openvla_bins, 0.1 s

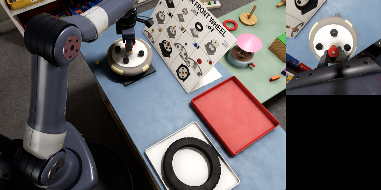R -58 -213 916, -1 48 88, 8 88 -47, 31. Base. Camera 843, 0 -47 -88

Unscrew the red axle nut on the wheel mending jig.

128 128 128 129 105 89 1 128 128 128
